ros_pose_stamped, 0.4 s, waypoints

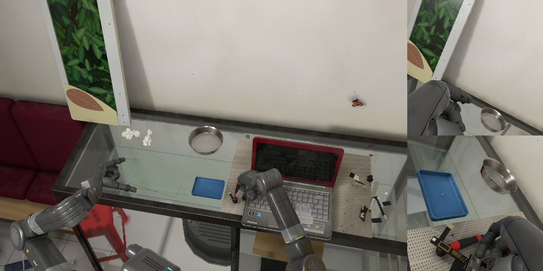R 579 -167 59, 0 0 -100, 76 65 0, 11, tips 18 29 107, 17 64 108, 6 44 66, -10 41 59, -22 41 53. L 388 189 346, 55 -70 -45, -82 -57 -10, 72, tips 15 12 123, 16 -105 124, 6 -44 74, -10 -40 67, -21 -39 59. Camera -336 -265 1422, 64 18 -75, 21 -98 -5
right_pose: {position: {x: 0.5789, y: -0.1667, z: 0.0589}, orientation: {x: -0.418, y: -0.908, z: -0.001, w: 0.001}}
right_gripper: {position: 0.0106}
right_thumb: {thumb_x: 0.0178, thumb_y: 0.0287, thumb_z: 0.1066}
right_index: {index_x: 0.0175, index_y: 0.0643, index_z: 0.1082}
right_middle: {middle_x: 0.0064, middle_y: 0.0443, middle_z: 0.0665}
right_ring: {ring_x: -0.0097, ring_y: 0.0412, ring_z: 0.0591}
right_little: {little_x: -0.0215, little_y: 0.0410, little_z: 0.0535}
left_pose: {position: {x: 0.3880, y: 0.1891, z: 0.3455}, orientation: {x: 0.743, y: -0.417, z: 0.482, w: 0.203}}
left_gripper: {position: 0.0718}
left_thumb: {thumb_x: 0.0151, thumb_y: 0.0123, thumb_z: 0.1230}
left_index: {index_x: 0.0156, index_y: -0.1055, index_z: 0.1238}
left_middle: {middle_x: 0.0059, middle_y: -0.0435, middle_z: 0.0742}
left_ring: {ring_x: -0.0101, ring_y: -0.0402, ring_z: 0.0665}
left_little: {little_x: -0.0214, little_y: -0.0387, little_z: 0.0595}

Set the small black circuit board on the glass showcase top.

right_pose: {position: {x: 0.5724, y: -0.0126, z: 0.0581}, orientation: {x: -0.493, y: -0.870, z: -0.003, w: 0.002}}
right_gripper: {position: 0.0000}
right_thumb: {thumb_x: 0.0175, thumb_y: 0.0315, thumb_z: 0.1052}
right_index: {index_x: 0.0178, index_y: 0.0606, index_z: 0.1067}
right_middle: {middle_x: 0.0064, middle_y: 0.0444, middle_z: 0.0665}
right_ring: {ring_x: -0.0099, ring_y: 0.0406, ring_z: 0.0596}
right_little: {little_x: -0.0212, little_y: 0.0410, little_z: 0.0534}
left_pose: {position: {x: 0.3873, y: 0.1898, z: 0.3458}, orientation: {x: 0.743, y: -0.417, z: 0.483, w: 0.203}}
left_gripper: {position: 0.0720}
left_thumb: {thumb_x: 0.0150, thumb_y: 0.0119, thumb_z: 0.1231}
left_index: {index_x: 0.0157, index_y: -0.1056, index_z: 0.1242}
left_middle: {middle_x: 0.0059, middle_y: -0.0431, middle_z: 0.0747}
left_ring: {ring_x: -0.0102, ring_y: -0.0403, ring_z: 0.0670}
left_little: {little_x: -0.0212, little_y: -0.0386, little_z: 0.0594}
